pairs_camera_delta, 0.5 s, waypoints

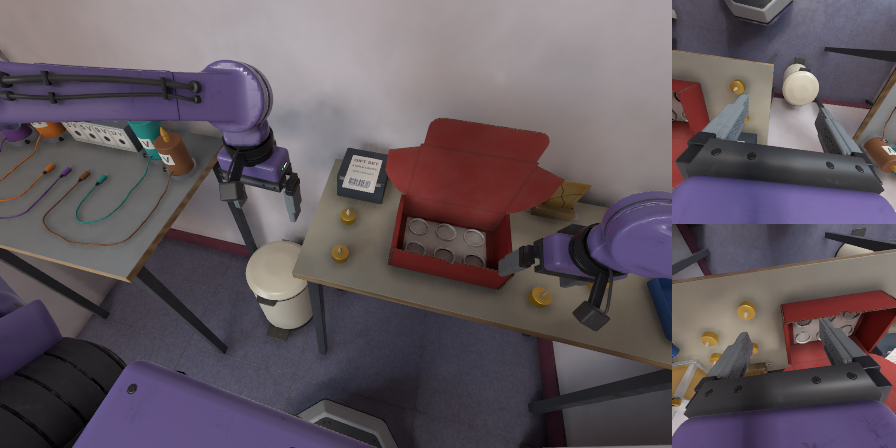R 342 83 536, -2 35 94, -98 -18 5, 94. L -121 -33 553, 0 59 81, -95 -24 18, 94. Base. Camera 620, 0 -59 -81

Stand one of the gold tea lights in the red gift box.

R: position x=+73 y=+47 z=+38 rotation rx=+4.5 ry=+7.1 rz=+1.4 | L: position x=+0 y=+0 z=+0 rotation rx=+0.0 ry=-0.1 rz=+0.0 | base forward=+0 left=+0 turn_left=+0.0
